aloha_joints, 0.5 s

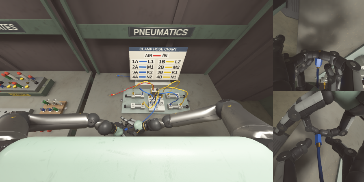R joints 47 38 -116 111 0 -11 86, 253 66 84, -1 80 -59, 77 39 51, 29, tips 0 -24 144, 23 102 129, 0 23 147, -23 40 147. L joints 38 53 -98 126 -31 -43 -38, 246 94 65, 9 -36 -93, 97 24 0, 0, tips 0 10 128, 23 -79 145, 0 -5 130, -23 -78 145. Torso joints 924. Base. Head 0 57. Camera 123 0 817, 54 0 -84, 0 -100 0
[0.660, 0.923, -1.709, 2.192, -0.547, -0.752, -0.665, 0.00, 0.000, 0.010, 0.128, 0.023, -0.079, 0.145, 0.000, -0.005, 0.130, -0.023, -0.078, 0.145, 0.827, 0.662, -2.033, 1.937, -0.004, -0.183, 1.505, 0.23, 0.000, -0.024, 0.144, 0.023, 0.102, 0.129, 0.000, 0.023, 0.147, -0.023, 0.040, 0.147, 0.924, 0.000, 0.000, 0.000, 0.000, 0.999]

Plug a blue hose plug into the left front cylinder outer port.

[0.660, 0.923, -1.709, 2.192, -0.547, -0.752, -0.665, 0.00, 0.000, -0.007, 0.115, 0.023, -0.079, 0.145, 0.000, 0.021, 0.108, -0.023, -0.078, 0.145, 0.828, 0.662, -2.033, 1.937, -0.004, -0.182, 1.505, 0.08, 0.000, -0.015, 0.145, 0.023, 0.102, 0.129, 0.000, 0.013, 0.147, -0.023, 0.102, 0.129, 0.924, 0.000, 0.000, 0.000, 0.000, 0.999]
